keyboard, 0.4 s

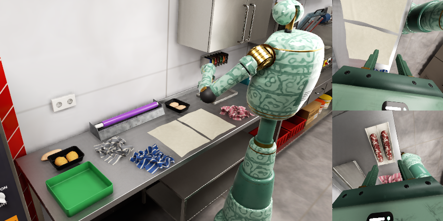R 909 821 2174, -1 100 -1, 62 0 -79, 55. L 279 808 1628, 0 100 0, 66 0 -75, 49. Base. Camera 1105, 1 48 88, 100 -3 0

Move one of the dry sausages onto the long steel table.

R> d1 f38 L> f39 s1
